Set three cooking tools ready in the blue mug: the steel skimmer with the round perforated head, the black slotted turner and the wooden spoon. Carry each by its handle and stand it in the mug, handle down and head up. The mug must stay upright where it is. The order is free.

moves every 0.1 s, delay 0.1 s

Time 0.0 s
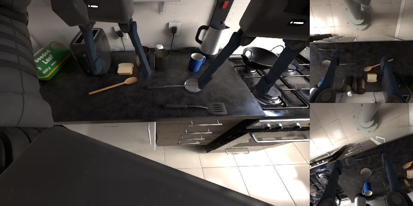C555 R547553297500600500401500516124e622514272 L478552309500600500401500516124e406522334

hold
L502504503500498500500
L505510508500494499500
L511520517500488499500
L517530526500482498492
L523540533500478499500
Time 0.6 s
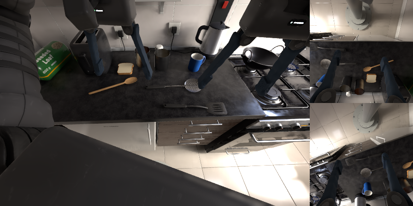C555 R547553297500600500401500516124e622514272 L479555311501600500401501511124e407524335

L528546537501476500488
L532550537502476501500
L534551536503475501486e527530516
L536550534504475502500e531530516
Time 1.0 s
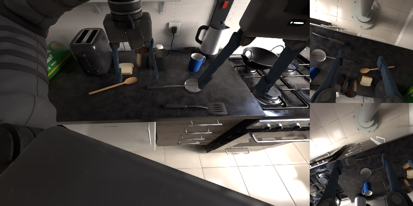C555 R547553297500600500401500516124e622514272 L486566320501600500401501489104e411533339

L537549532505475502487e535528515
L537546528505476503500e539524514
L537543524505476504489e541522512
L536540519505476505500e544518510
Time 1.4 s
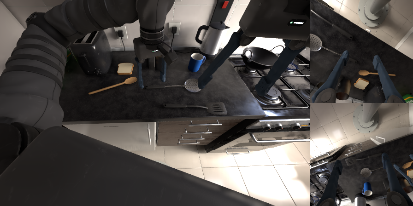C555 R547553297500600500401500516124e622514272 L499584332497600503408499460077e421541344

L536537515505476505491e545510508
L535533511506476505500e545505506
L533529507506476506495e546502504
L531525503506476506500e546502502
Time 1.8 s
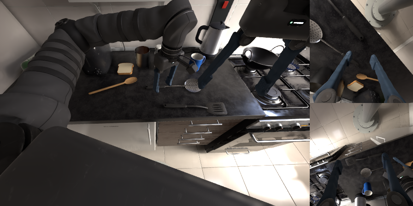C555 R547553297500600500401500516124e622514272 L510596338489599506422496437057e436546346

L530523501506477506500e547501500
L528520498506477506500e546497498
L527517495506477507500e545494496
L525514493505477507500e545494494
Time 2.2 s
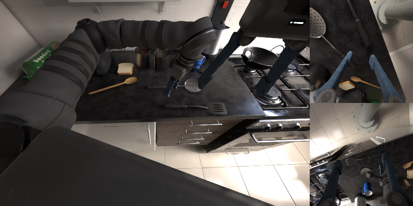C555 R547553297500600500401500516124e622514272 L520604338480598508442495419052e450546347

L523512491505477508497e544495492
L521511490505477508497e541494491
L519509489505477508500e540495490
L518508487505477508500
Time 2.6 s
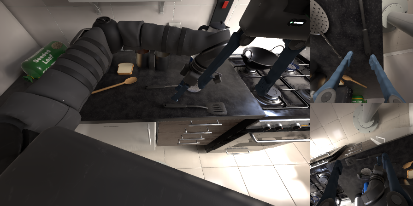C555 R547553297500600500401500516124e622514272 L526608336471595507462495408052e465544345

L518507486505477508500
L518509484504481506500e534500488
L518512482503488504500
L515511484502494502500
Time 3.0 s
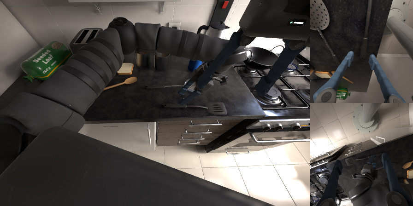C555 R547553297500600500401500516124e622514272 L533611332460591503489499401049e477543341

hold
hold
hold
hold
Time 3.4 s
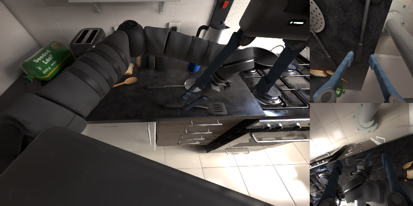C555 R547553297500600500401500516124e622514272 L537614328458590503495500400049e482544339

L500501500500500500497
L500502501
L500505502
L500506503
L499507504
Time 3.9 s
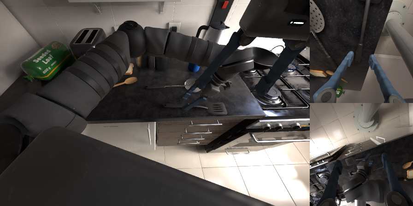C555 R547553297500600500401500516124e622514272 L537614328458591503495500400046e483545339

L499507504
L499507504
L500507503
L500507502
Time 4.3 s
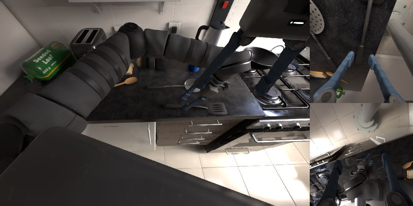C555 R547553297500600500401500516124e622514272 L537616329458591503495500400046e482546339

L500508502
L500508501
L500508501
L500507501
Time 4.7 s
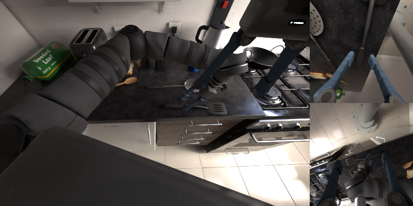C555 R547553297500600500401500516124e622514272 L537619330458590503495500400046e482547339

L500508501
L500508501
L500508500
L500508500
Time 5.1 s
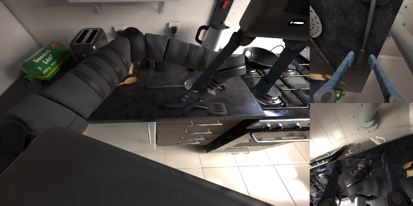C555 R547553297500600500401500516124e622514272 L537621330458590503495500400046e482549339

L500508500
L500508500
L500507500
L500507500
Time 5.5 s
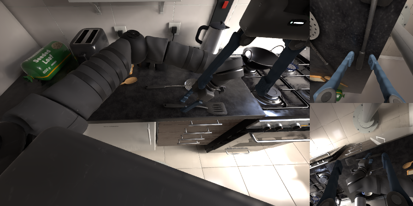C555 R547553297500600500401500516124e622514272 L537624330458590503495500400046e483551339

L500508500
L500508500
L500508500
L500500500
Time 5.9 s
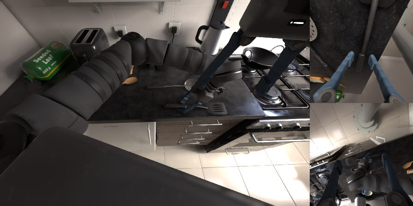C555 R547553297500600500401500516124e622514272 L537626330458591502495500400046e483552339

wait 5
L503500500
L505501500500500500460
L505501500500500500460
L504501500500500500460
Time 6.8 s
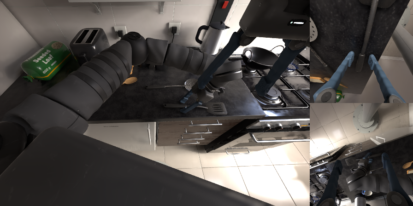C555 R547553297500600500401500516124e622514272 L537625330458591503495500400046e483552339

L502501500500500500461
hold
L500500500
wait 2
L500492500
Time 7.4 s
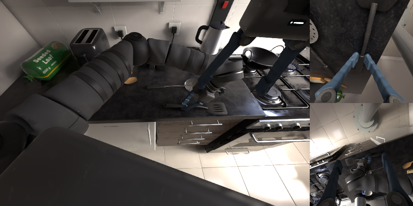C555 R547553297500600500401500516124e622514272 L538626330457590503495500400018e484552338

L500483501500500498500
L503472505500501492500
L505466510501502485500
L509464517501503479500
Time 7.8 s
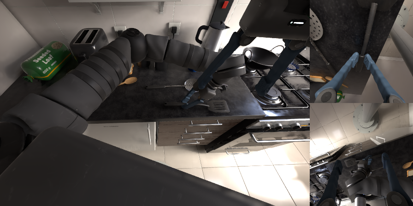C555 R547553297500600500401500516124e622514272 L538620331461592503494501400018e483549339

L512464522501503476500
L515464530501503475500e458502513
L518463535501503475500e460505511
L520463542502502475500
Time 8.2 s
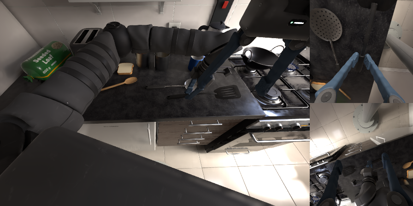C555 R547553297500600500401500516124e622514272 L542609338486599505491504400018e470547343

L522462546502502474500
L524461551502502474500
L526461555502502474500
L527461558502502474500
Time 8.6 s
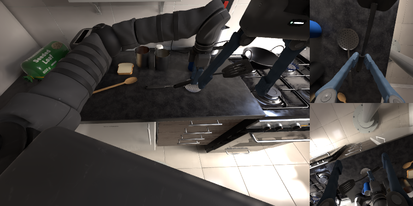C555 R547553297500600500401500516124e622514272 L549597352514599506490508401018e459549346

L528461559503502474500e488516502
L527461561503501473500
L527463561503501473500
L527465560503500473500
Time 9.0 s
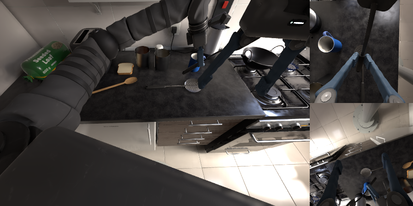C555 R547553297500600500401500516124e622514272 L558585371541591508491512401018e455552346

L527468558503500473500
L526471554503500474500
L524476551503500474500
L520483545503499473500
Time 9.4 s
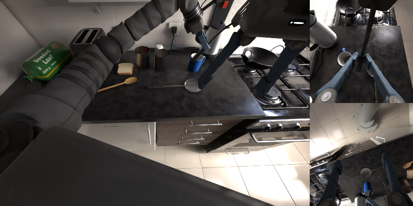C555 R547553297500600500401500516124e622514272 L567574389565576509494517402018e456557346

L516491538503498474500
L511500528503498477500
L506506520502498482500
L503507511501499488500
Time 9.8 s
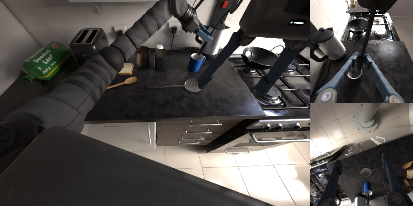C555 R547553297500600500401500516124e622514272 L571571401582555512500520402018e458566345

hold
hold
hold
hold
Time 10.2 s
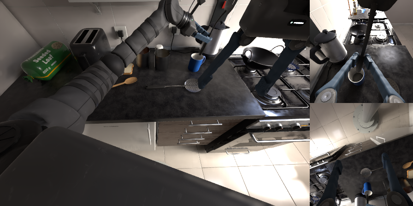C555 R547553297500600500401500516124e622514272 L572573403586549513503521402018e457572344

L505500503
L509501507
L510508509
L506516509e512505497
L502524508
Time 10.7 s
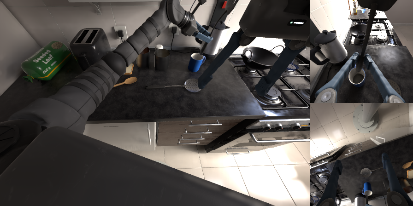C555 R547553297500600500401500516124e622514272 L574573404586549512502520402018e460571344

L499528507
L498529506
L497530506
L497530507
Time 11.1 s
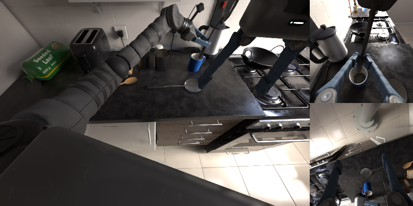C555 R547553297500600500401500516124e622514272 L574581407586549513503521402018e461575342

L497530506
L497530506
L497528506
L497526506
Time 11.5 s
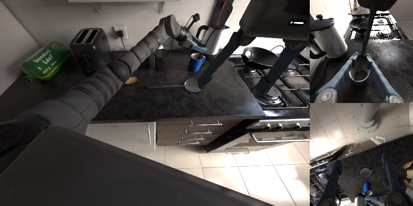C555 R547553297500600500401500516124e622514272 L573591409586549513503521402018e461579341

L498523505
L498517504
L499512502
hold
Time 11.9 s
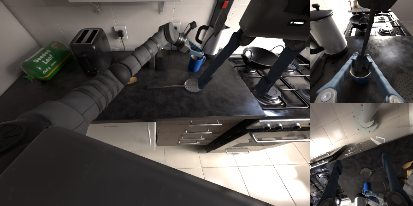C555 R547553297500600500401500516124e622514272 L573599410586549513503521402018e462581340

L500503500
hold
hold
hold
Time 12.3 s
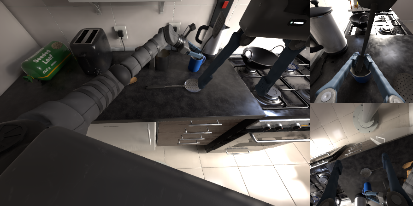C555 R547553297500600500401500516124e622514272 L572600411586549513503521402018e462582340

L500500500500500500518
hold
hold
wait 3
L499499500
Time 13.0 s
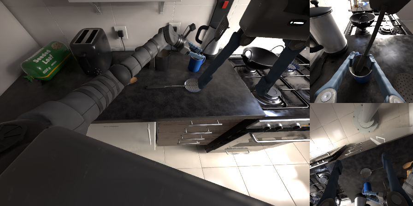C555 R547553297500600500401500516124e622514272 L572600411586549513503521402036e462582340

L496498500
L490495499
L482489497
L473482496
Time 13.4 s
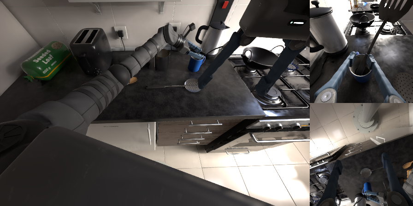C555 R547553297500600500401500516124e622514272 L572600411586549513503521402036e461582340

L466473495
L461467494e463498504
L458463494e462495504
L459462494e464493503
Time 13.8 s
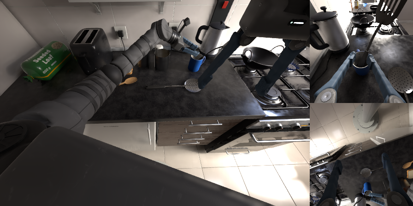C555 R547553297500600500401500516124e622514272 L562593409586549513503521402036e451582341

L464466495
L472473495
L482483497
hold
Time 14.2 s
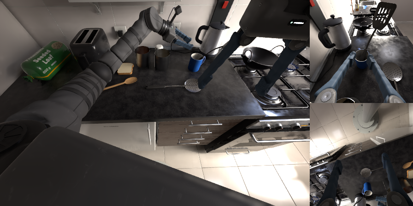C555 R547553297500600500401500516124e622514272 L550582408586549513503521402036e441580342

L497497499
hold
hold
hold
